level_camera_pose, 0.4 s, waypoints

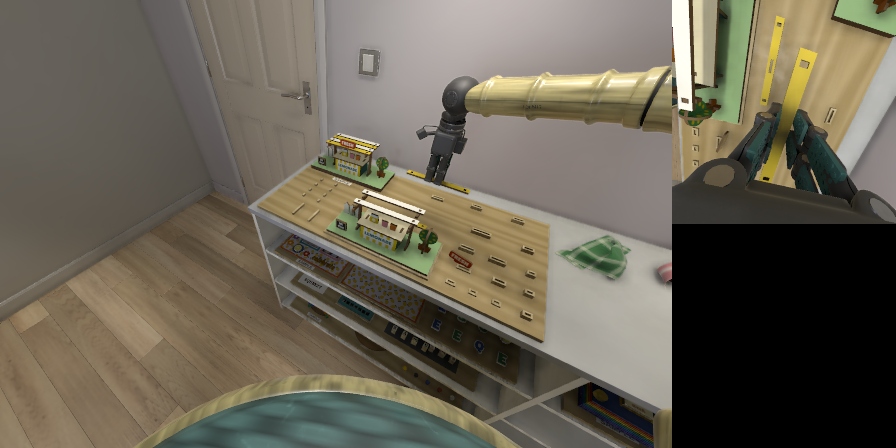R 307 440 670, 0 100 0, 57 0 82, 18. Base. Head 9 44. Camera 630, 0 69 72, 100 0 0
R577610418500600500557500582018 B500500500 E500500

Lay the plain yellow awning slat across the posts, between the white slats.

R549608402500600500554500584008
